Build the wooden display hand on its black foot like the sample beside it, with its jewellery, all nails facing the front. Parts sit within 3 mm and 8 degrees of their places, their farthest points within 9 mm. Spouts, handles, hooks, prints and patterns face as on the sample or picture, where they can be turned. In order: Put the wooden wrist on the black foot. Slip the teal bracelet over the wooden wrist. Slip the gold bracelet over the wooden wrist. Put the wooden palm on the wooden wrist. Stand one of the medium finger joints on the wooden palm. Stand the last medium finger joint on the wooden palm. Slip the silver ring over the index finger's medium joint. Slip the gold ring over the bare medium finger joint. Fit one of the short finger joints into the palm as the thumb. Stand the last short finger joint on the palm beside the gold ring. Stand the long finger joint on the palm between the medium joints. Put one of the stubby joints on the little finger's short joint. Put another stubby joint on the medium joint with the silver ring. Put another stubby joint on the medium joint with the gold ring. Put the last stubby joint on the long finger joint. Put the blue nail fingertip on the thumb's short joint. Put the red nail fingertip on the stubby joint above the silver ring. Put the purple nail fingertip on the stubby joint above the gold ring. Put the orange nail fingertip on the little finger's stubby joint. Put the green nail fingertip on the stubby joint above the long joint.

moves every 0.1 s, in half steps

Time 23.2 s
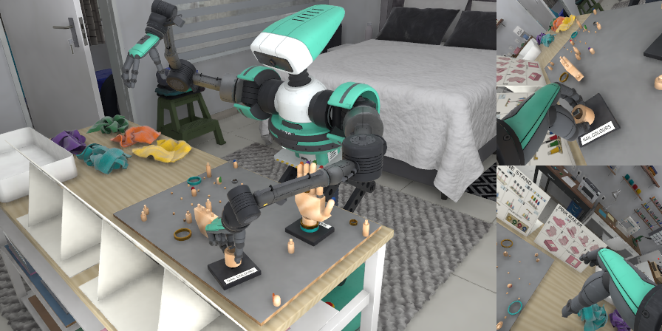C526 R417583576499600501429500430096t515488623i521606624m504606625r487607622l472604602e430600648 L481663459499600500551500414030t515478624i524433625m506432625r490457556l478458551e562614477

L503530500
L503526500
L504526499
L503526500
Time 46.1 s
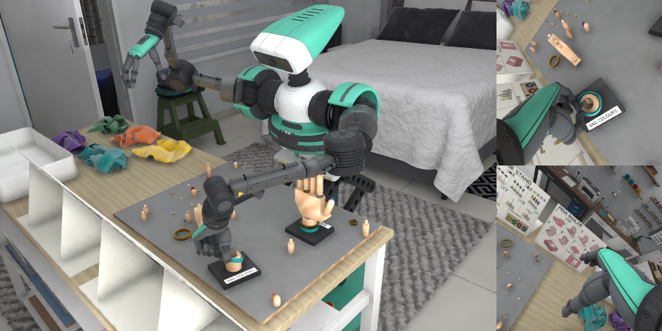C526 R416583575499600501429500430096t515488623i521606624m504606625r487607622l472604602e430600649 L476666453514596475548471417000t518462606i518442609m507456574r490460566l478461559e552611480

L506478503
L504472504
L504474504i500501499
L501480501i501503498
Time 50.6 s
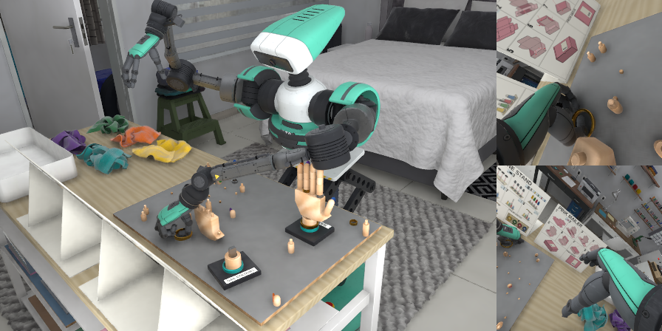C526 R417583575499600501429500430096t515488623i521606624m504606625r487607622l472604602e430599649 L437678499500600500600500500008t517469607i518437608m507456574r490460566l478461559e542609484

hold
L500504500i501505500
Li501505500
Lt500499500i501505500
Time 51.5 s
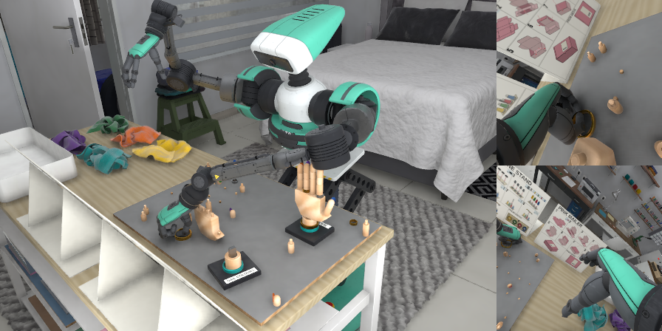C526 R417583576499600501429500430096t515488623i521606624m504606625r487607622l472604602e430599649 L437678499500600500600500500000t517463607i519448608m507456574r490460566l478461559e542609484

Lt500500499i500501499
Lt501497498i501504498m500500499r500500499
Lt501494496i501506496m500500497r500500497l501499498
Lt501492496i501508496
Lm500500497r500500497l501499497
Lm500500497r500500497
Lm500500497r500500497l500500498
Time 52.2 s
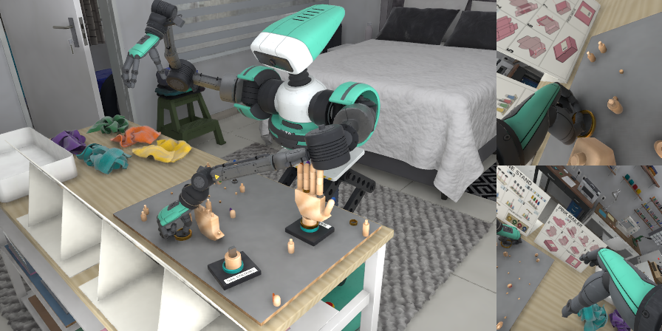C526 R417583576499600501429500430096t515488623i521606624m504606625r487607622l472604602e430599649 L437678499500600500600500500000t517462606i519449608m507456570r490460562l479460556e542609485

Lm500500497r500500497l500500498
Lm500500497r500500497l500500498
Lm500500497l500499498
Lm500500497r500499497l500499498
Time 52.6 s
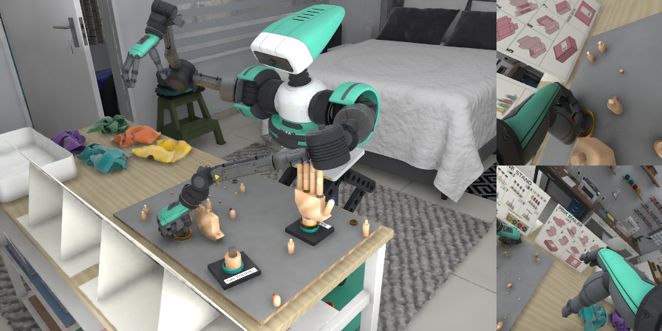C526 R417583576499600501429500430096t515488623i521606624m504606625r487607622l472604602e430599649 L437678499500600500600500500000t517462606i519449608m507456566r490460559l479460554e542609485

Lm500500497l500499498
Lm500499498l500499498
Lm500499498r500499499
hold
Lr499499499
L500498500r499499499
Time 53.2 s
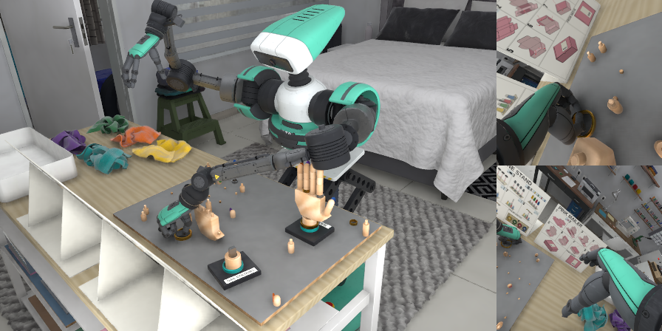C526 R417583576499600501429500430096t515488623i521606624m504606625r487607622l472604602e430599649 L437678499500600500600500500000t517462606i519449608m507455563r490458556l478458551e542609485

L500478500r500498499
L500452497
L501428496500500497500r500499500e508464500
L507418490501500493500e506456503
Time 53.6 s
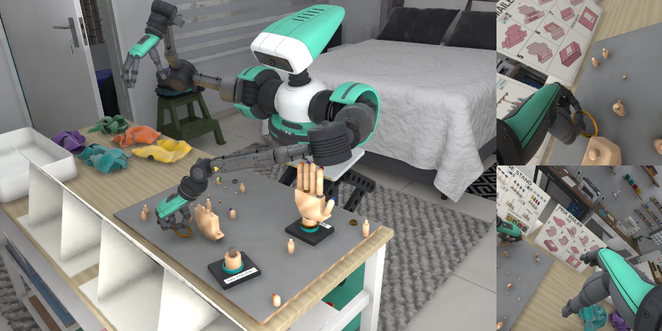C526 R417583575499600501429500430096t515488623i521606624m504606625r487607622l472604602e430599648 L438670498500600500600500500000t517462606i519449608m507455562r490457556l478458551e544605484

L523416475500500489500
L541426454500500486500
L561448437500500486500
L573474426502500484500e551488483
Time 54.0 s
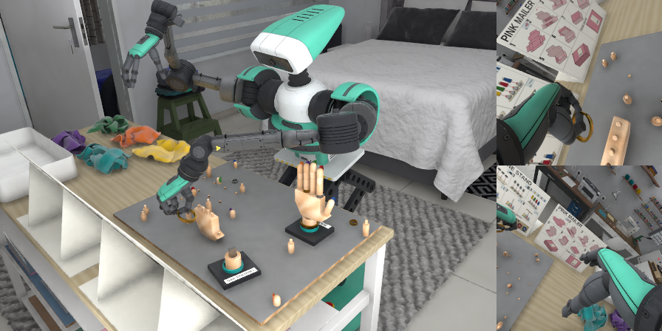C526 R417583576499600501429500430096t515488623i521606624m504606625r487607622l472604602e430599648 L446654490509600500600491500000t517462606i519449608m507455562r490457556l478458551e550599483

L577488421500500483500e550494485
L576492420499500484500e550494488
L577494421499500484500e545496489
L577496421502498484500e542496492
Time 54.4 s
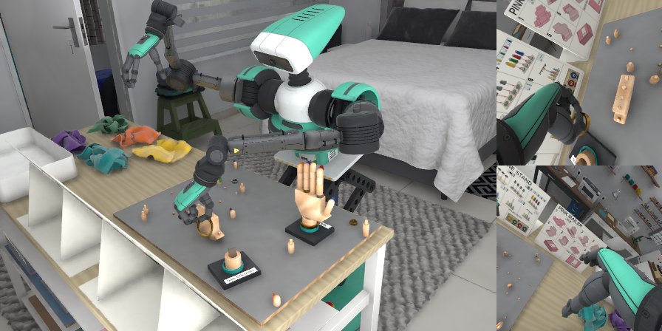C526 R417583575499600501429500430096t515488623i521606624m504606625r487607622l472604602e430599649 L460652475518598500598482500000t517462606i519449608m507455562r490457556l478458551e560598480

L573496426502498484500
L566496433499500487500
L547504451499500490500
L528512472
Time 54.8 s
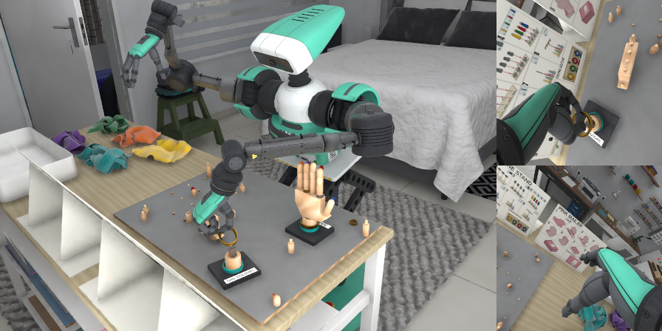C526 R417583575499600501429500430096t515488623i521606624m504606625r487607622l472604602e430600648 L475651461527596500596473501000t517462606i519449608m507455562r490457556l478458551e567599478

L511514489500500497500
L503512497
L499512501
L499514501
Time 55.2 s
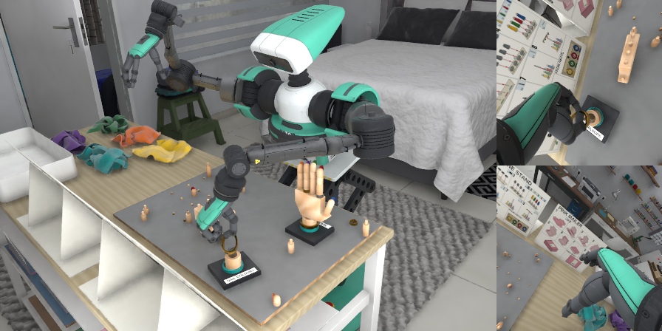C526 R417583575499600501429500430096t515488623i521606624m504606625r487607622l472604602e430600648 L477653458529596500596471501000t517462606i519449608m507455562r490457556l478458551e567600478

L501514501
L501512501
L500508500
hold
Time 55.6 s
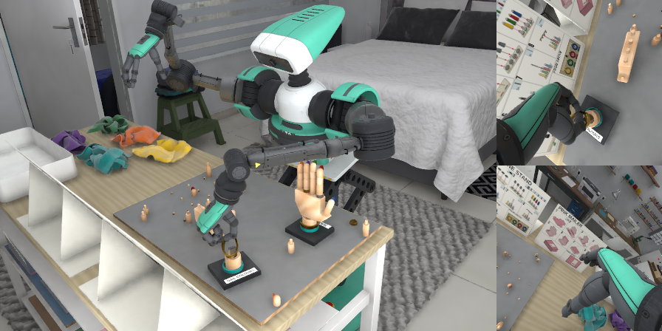C526 R417583575499600501429500430096t515488623i521606624m504606625r487607622l472604602e430600648 L477656458529596500596471501000t517462606i519449608m507455562r490457556l478458551e567601478

L500502500
hold
hold
hold
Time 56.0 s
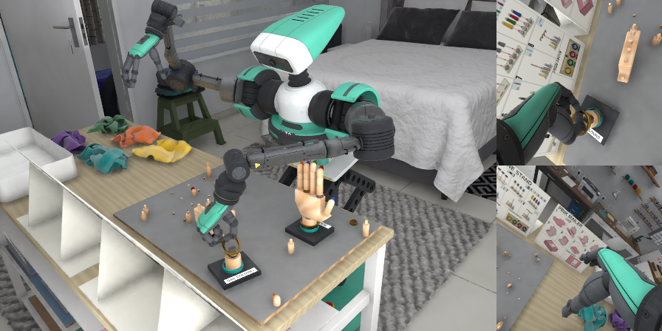C526 R417583575499600501429500430096t515488623i521606624m504606625r487607622l472604602e430600648 L477656458529596500596471501000t517462606i519449608m507455562r490457556l478458551e567601478

hold
hold
hold
hold
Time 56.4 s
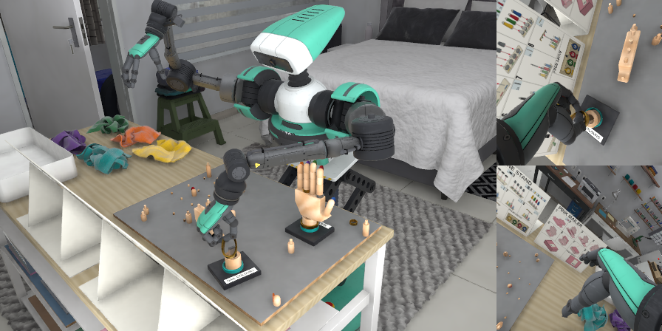C526 R417583575499600501429500430096t515488623i521606624m504606625r487607622l472604602e430600648 L477656458529596500596471501000t517462606i519449608m507455562r490457556l478458551e567601478

L500512500514500500500
L499522499530502499500
L497528497535502499500
L496524499531500500500
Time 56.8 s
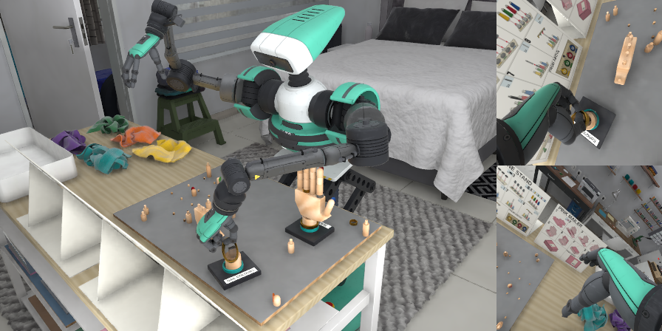C526 R417583575499600501429500430096t515488623i521606624m504606625r487607622l472604602e430600648 L477659459530594516596471495000t517462606i519449608m507455562r490457556l478458551e563605478

L499518501518500502500
L500510503506500500500
L501506504
L501506504t501494497i501506496
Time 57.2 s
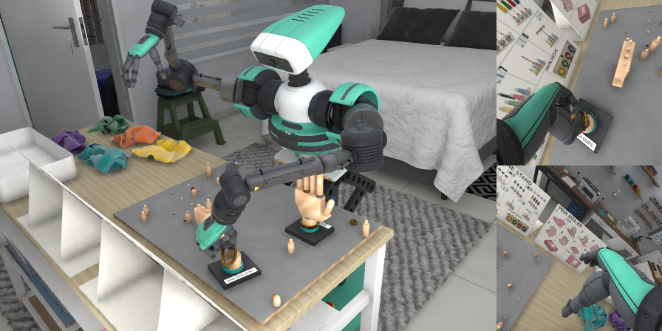C526 R417583576499600501429500430096t515488623i521606624m504606625r487607622l472604602e430600648 L477661459530593523596471493000t517462606i519449608m507455562r490457556l478458551e561608478

Lt501496499i501504498m500500501
Lt501497499i501503498m500500502r500501501l500500501
Lt501496499i501504498r500501502
Lt501495498i501505497
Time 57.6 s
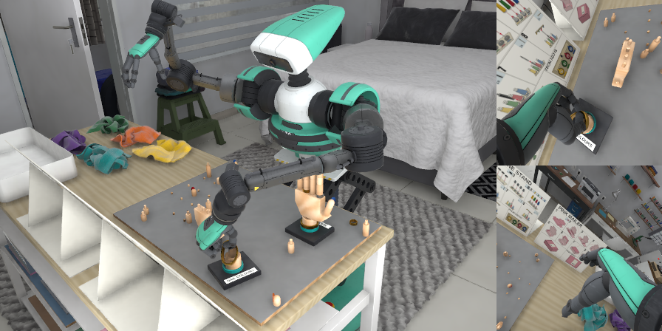C526 R417583576499600501429500430096t515488623i521606624m504606625r487607622l472604602e430600648 L477661460530593523596471493000t517462606i520449608m507455564r490458557l478458552e562608478

Lr499500500
Lt501494497i501506496m500500499r500499499
Ll500500499
L500502500t501495498i500504497m500501500r501500500l501500500
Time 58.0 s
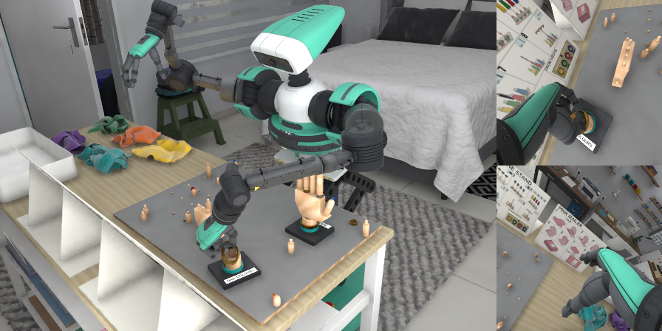C526 R417583576499600501429500430096t515488623i521606624m504606625r487607622l472604602e430600648 L477661460530593523595471493000t517462606i520449608m507455564r490457557l478458552e562608478

Lt501501500i499497499m500501505r500501502l500500501
L499502501t500507500i498489500m499499507r500501505l500501504
L499502501497500500500t500509501i498488500m499499507r500502507l501502507
L499498501491500506500t500509501i498491500m500500506e513484499
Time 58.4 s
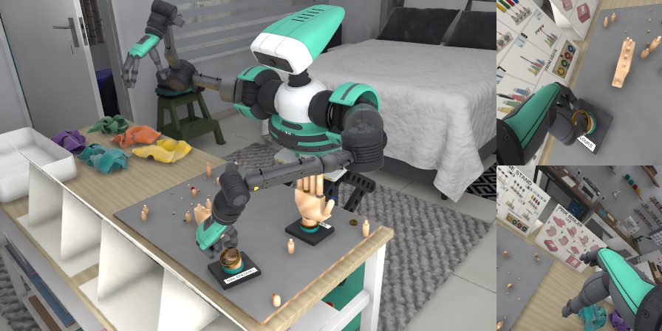C526 R417583575499600501429500430096t515488623i521606624m504606625r487607622l472604602e430600648 L476661460530593522595471493005t518467606i518439608m506455570r490459562l478460556e562608478

L500494500484498513500t500506501m500501504r500502503
L500488500479496521500t500505501i500499500m500501502r500500502
L500486500479496527500t499500500l500501501
L499486501486498523500t500498500
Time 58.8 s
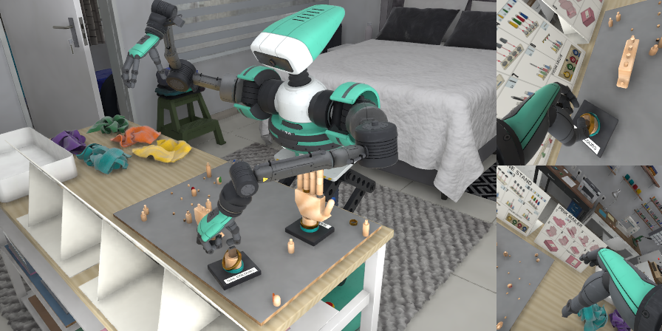C526 R417583575499600501429500430096t515488623i521606624m504606625r487607622l472604602e430599648 L476659459517598510599483498012t518473607i518435608m506456574r490460565l479461559e571605477

hold
hold
L500504500500500500500
hold
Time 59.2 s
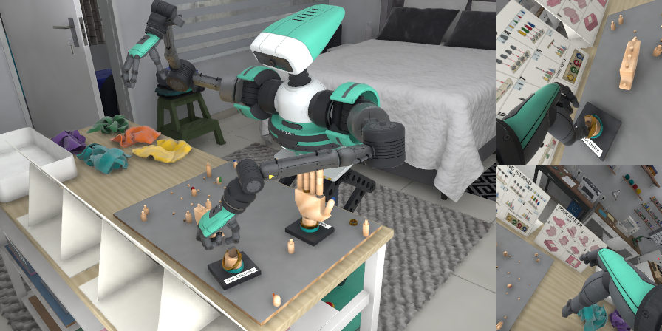C526 R416583575499600501429500430096t515488623i521606624m504606625r487607622l472604602e430600648 L475658459512599507599488499010t518471607i518435608m506456574r490459566l479461560e574605477

hold
L500492500497504500500t500496500i500505501
L499480501496514499500
L500468503494524497500i501505500
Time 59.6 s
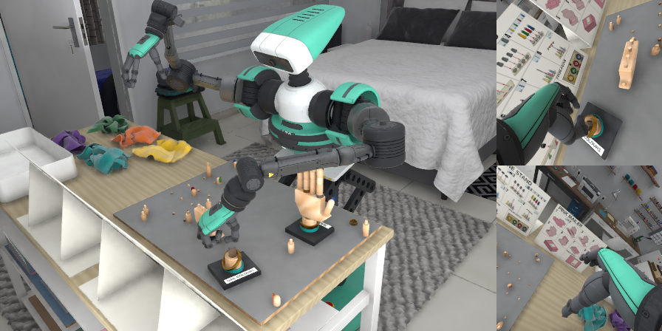C526 R417583575499600501429500430096t515488623i521606624m504606625r487607622l472604602e430599648 L475656459513599505599488495006t518468607i518439609m506456574r490459566l479461560e573605477

L501462504493530496500t500498499i501505499
L511464503492534494500t500498499
L525474506492536494500t500498500i500502500
L535490507493536493500t500497500e510488501
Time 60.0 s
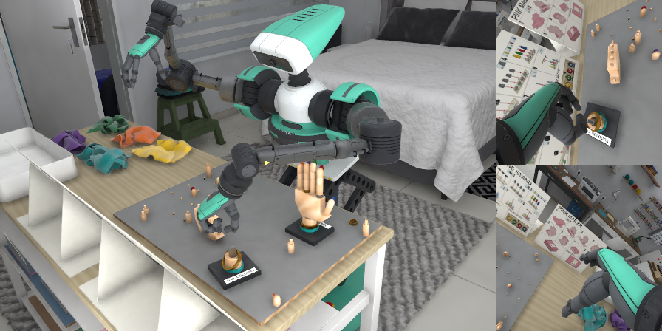C526 R417583576499600501429500430096t515488623i521606624m504606625r487607622l472604602e430599648 L478649460516599496595483473000t518465606i519443608m506456574r490459566l479461560e572603477

L538506507493534493500t500500499i500502499e511492500
L534520506494534491500t500498498i500504498m500500498r500500498l500499498e508500500
L527534507494536489500t500501500i500501500m500500501r499500500l500499500e497504500
L516540504494534489500t500498500i500501499m500500499l501500500
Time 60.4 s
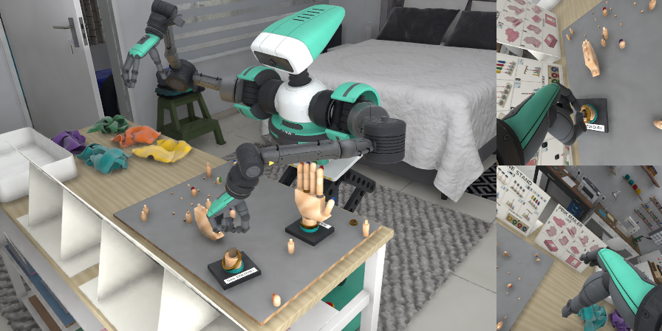C526 R417583576499600501429500430096t515488623i521606624m504606625r487607622l472604602e430600648 L485652461520597487584476451000t518463605i519445607m506456573r490459565l479461559e573603477

L506538503494528491500t500499501i500498501m500500501r500500501l500500501
L501534501496520493500t500499501
L501526501499512496500
L500522500
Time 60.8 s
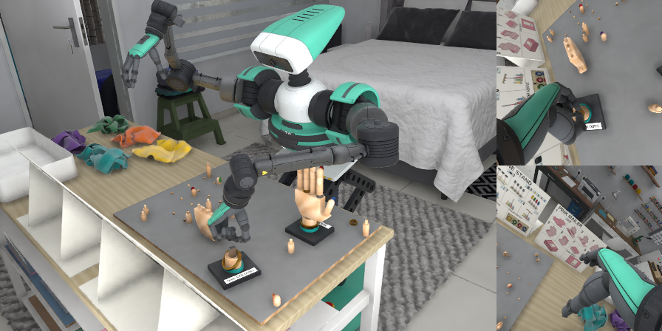C526 R417583575499600501429500430096t515488623i521606624m504606625r487607622l472604602e430599648 L486658461522596481573470439000t518463606i519444608m506456574r490459566l478461560e570605477

L500522500
L499524501
L499524501
L499522501
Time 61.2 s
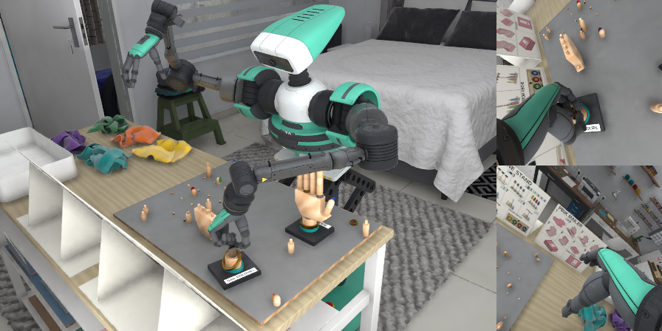C526 R417583575499600501429500430096t515488623i521606624m504606625r487607622l472604602e430599648 L486662461522596481573471439000t518463606i519444608m506456574r490459566l478461560e570607477

L500518500
L503516500m500500501
L506516500
L507516499
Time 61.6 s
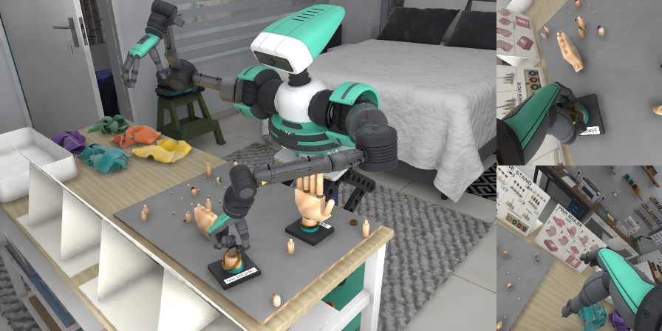C526 R417583576499600501429500430096t515488623i521606624m504606625r487607622l472604602e430599649 L485665462522596481573471438000t518463606i519444608m506456573r490459565l478461560e570608477

L507512499m500500502
L508514500r500501502
L510516501
L510510501
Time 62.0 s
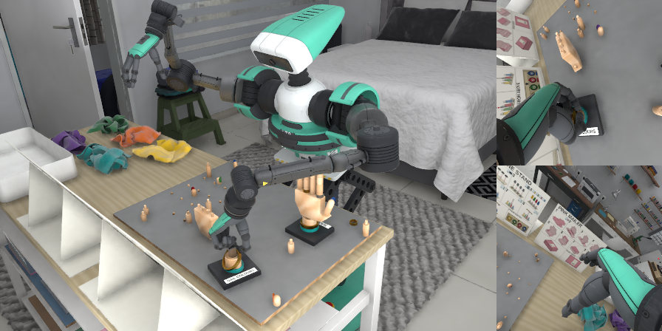C526 R417583576499600501429500430096t515488623i521606624m504606625r487607622l472604602e430599649 L486666462522596480573471439000t518463606i519444608m506456575r490460564l478461559e571608477

L510498499m500500499
L507488496r500500504
L503480494
L499476496r500500501e496482501
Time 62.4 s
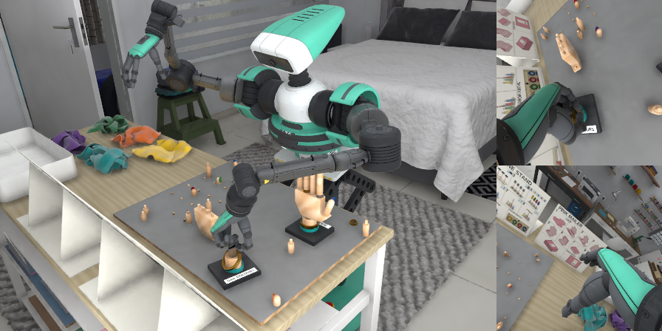C526 R417583575499600501429500430096t515488623i521606624m504606625r487607622l472604602e430600648 L487664462522596481573470439000t518463606i519444608m506456574r490460568l478461560e571608477

L496474499r500500499
L497480500
hold
L500500500r500500499
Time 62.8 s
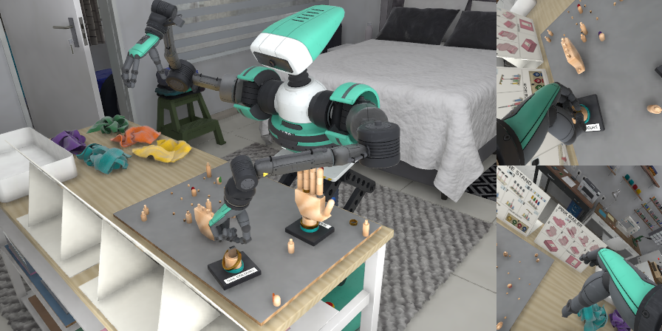C526 R417583576499600501429500430096t515488623i521606624m504606625r487607622l472604602e429600648 L486659461522596481573471439000t518463606i519444608m506456574r490460567l478461560e571605477

hold
hold
L497494500
L494484500
L494488500
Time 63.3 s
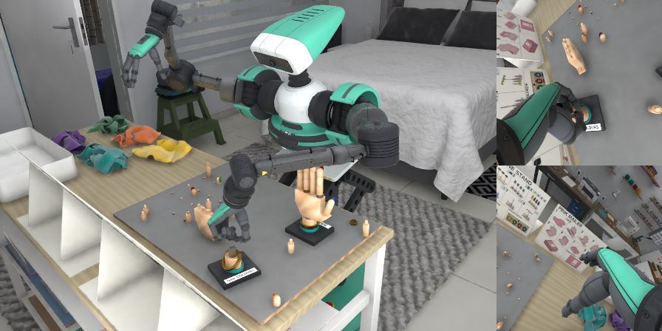C526 R417583575499600501429500430096t515488623i521606624m504606625r487607622l472604602e429600648 L486658461522596481573471439000t518463606i519444608m506456574r490460566l478461560e570605477

L499510499
L501526499
L501528499
L499524499
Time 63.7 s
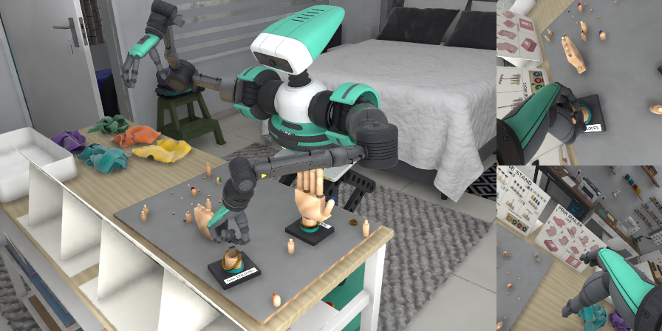C526 R417583575499600501429500430096t515488623i521606624m504606625r487607622l472604602e429600648 L485660461522596481573471439000t518463606i519444608m506456574r490460566l478461560e570606477

L499524499
L499522499
L500518500
L501514501
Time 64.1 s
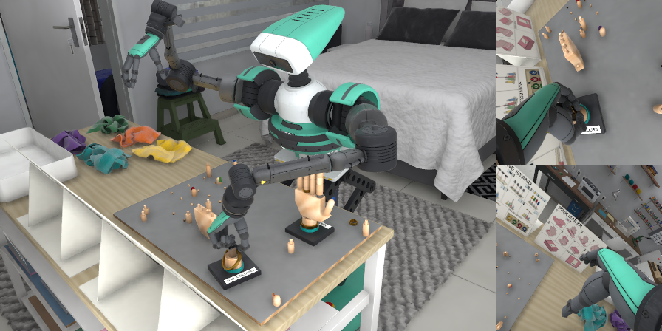C526 R417583576499600501429500430096t515488623i521606624m504606625r487607622l472604602e429600648 L485664461522596481573471439000t518463606i519444608m506456573r490460566l478461560e569608477

L506514503
L506512503m500500501
L506510503
L506514503
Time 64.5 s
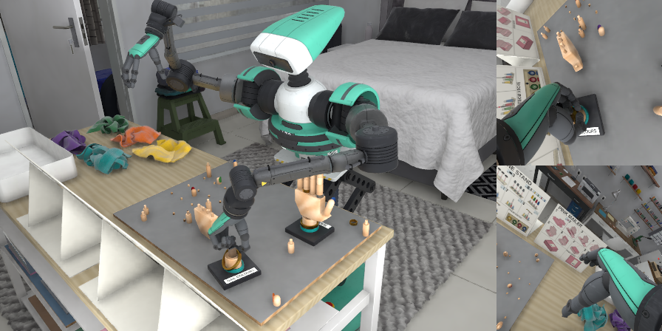C526 R417583576499600501429500430096t515488623i521606624m504606625r487607622l472604602e429600648 L485666462522596481573471439000t518463606i519444608m506456574r490460565l478461560e570608477

L508516503r500500502
L508510503
L507498501
L506486497r500500504e501484501
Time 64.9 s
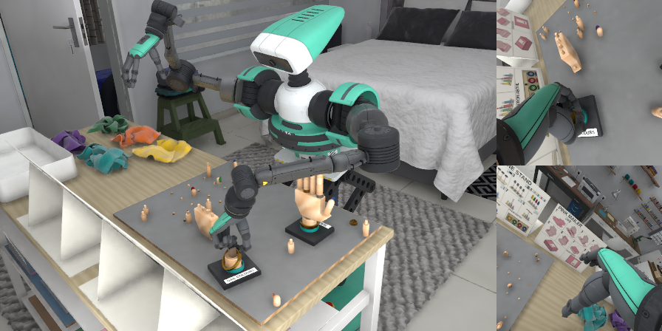C526 R417583576499600501429500430096t515488623i521606624m504606625r487607622l472604602e429600648 L486666463522596480573470439000t518463606i519444608m506456574r490460565l478461560e571608476

L501478496
L497474497r500500501
L496474499r500500499
L497480500
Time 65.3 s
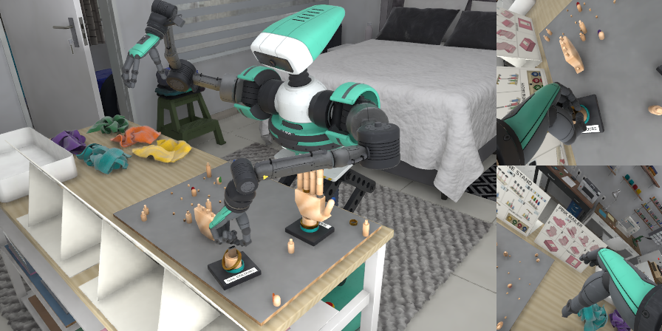C526 R417583575499600501429500430096t515488623i521606624m504606625r487607622l472604602e430600648 L486661462522596481573471439000t518463606i519444608m506456574r490460567l478461560e571606477

hold
hold
L500500500
L501490501504500504500
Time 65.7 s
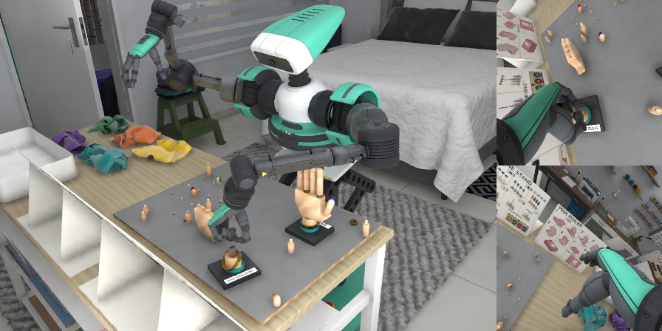C526 R417583575499600501429500430096t515488623i521606624m504606625r487607622l472604602e430600648 L486659462522596481573471439000t518463606i519444608m506456574r490460567l478461560e570605477

L503480500508500511500
L510480501515500519500
L516486504521500524500
L514498503521500524500
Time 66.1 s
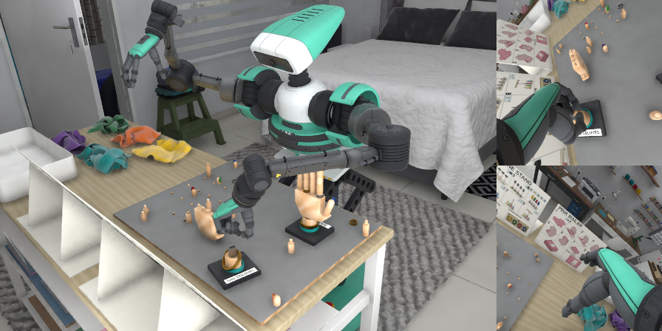C526 R417583576499600501429500430096t515488623i521606624m504606625r487607622l472604602e430600648 L487655463511599491576486436000t518463606i519444608m506456574r490460567l478461560e576607476

L507506499517500520500
L496508496511500514500
L490504493
L492502494503500503500
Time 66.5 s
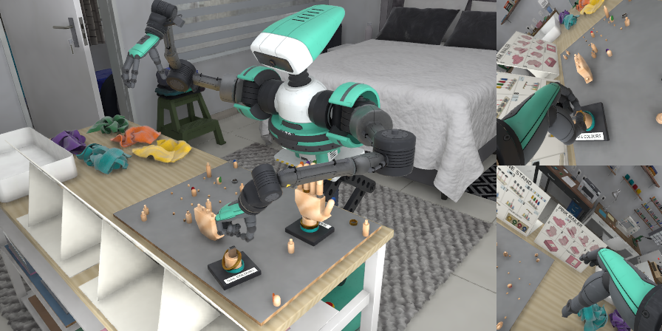C526 R417583575499600501429500430096t515488623i521606624m504606625r487607622l472604602e430600648 L486656462500600499577500436000t518463606i519444608m506456574r490460567l478461560e579611476

hold
hold
hold
Lt500501501i499498502m500500501
Lt500508509i498489511m499502509
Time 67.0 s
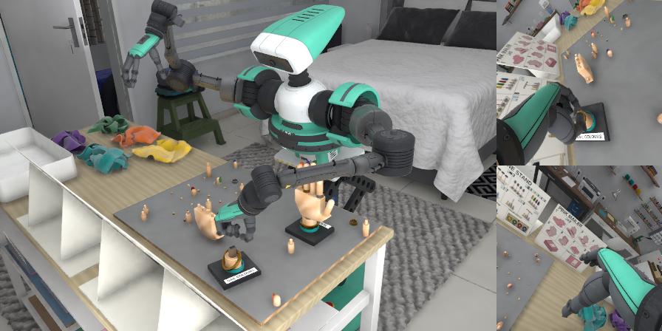C526 R417583575499600501429500430096t515488623i521606624m504606625r487607622l472604602e430600648 L486656462499600500576500436000t518463607i518442610m506456575r490460567l478461560e579611476

Lt500524517i499472517m498489532
Lt500537516i504459513m497459547
Lt499536508i507464504m500445539
Lt499523500i506483499m502452516
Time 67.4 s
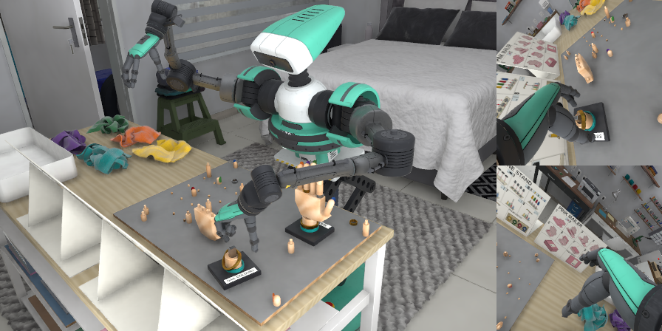C526 R417583575499600501429500430096t515488623i521606624m504606625r487607622l472604602e430600648 L486656462499600500576500436084t517504625i522397625m504412626r490460567l478461560e579611476

Lt498513498i503495499
Li501498499m501489498
hold
Lm500497500
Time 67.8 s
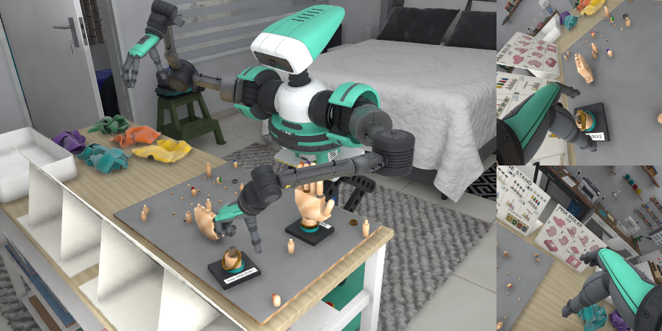C526 R417583575499600501429500430096t515488623i521606624m504606625r487607622l472604602e430600648 L486656462499600500576500436096t515512623i524398625m506395625r490460567l478461560e579611476

Li500497499
hold
hold
hold
hold
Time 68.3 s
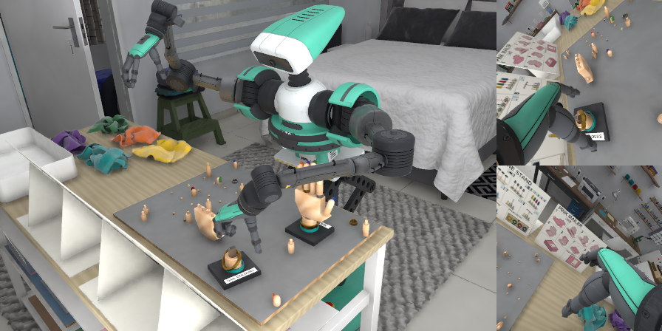C526 R417583575499600501429500430096t515488623i521606624m504606625r487607622l472604602e430600648 L486656462499600500576500436096t515512623i524396625m506393625r490460567l478461560e579611476

L494486494500502500500t500490501i500505500m500506500
L486472489500504500500t500484501i500511500m500511500e472478500
L473474476500506500500t499485501i500510500m500512500e455478502
L465488470499506499500t499488500i500506499m500512500e438490502
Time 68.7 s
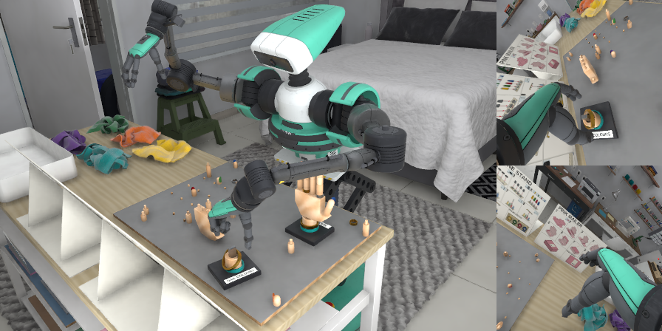C526 R417583576499600501429500430096t515488623i521606624m504606625r487607622l472604602e430599648 L482651458500600500574500433075t515496624i524408626m506405625r490460567l478461560e574608476

L473506479i500507499m500512500
L487518490500502500500t500495500i500501500m500501500r500500499
L499518496t501491500i500504500m500502500r500500497l501500498
L500512500t501500500i500503500m500503500r500500499l501500500
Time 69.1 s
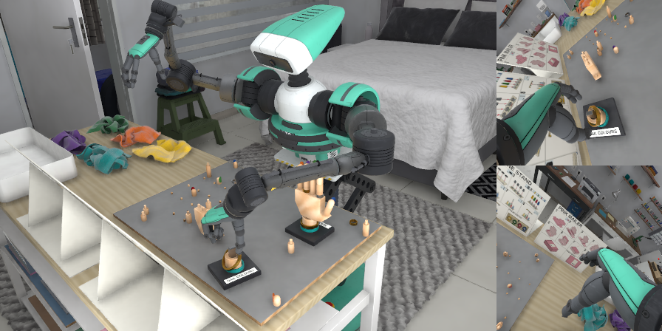C526 R417583575499600501429500430096t515488623i521606624m504606625r487607622l472604602e430600648 L479654456500600500573500432060t515487624i523412626m506412625r490460565l479461559e568610477

L500506500t500499500i500501500m500503500
Lt500504500i500502500m500503500r500500501
Li500502500
hold
L501504501
L501516501
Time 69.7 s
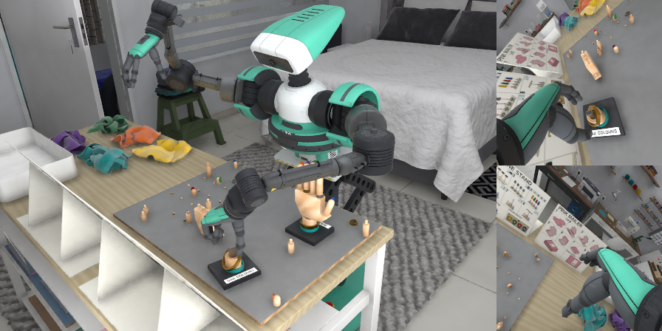C526 R417583575499600501429500430096t515488623i521606624m504606625r487607622l472604602e430600648 L479654456500600500573500432060t515491624i523415626m506416625r490460566l479461559e568610477

L500528500
L500536500
L500536500
L501536501
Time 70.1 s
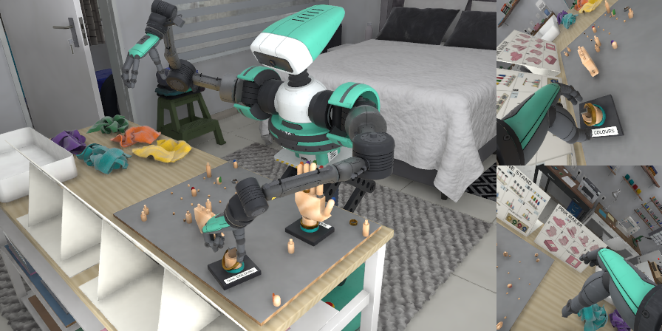C526 R417583575499600501429500430096t515488623i521606624m504606625r487607622l472604602e430600648 L479661456500600500573500432060t515491624i523415626m506416625r490460566l479461559e568613477

L501534501
L501536501
L501534501
L499522501
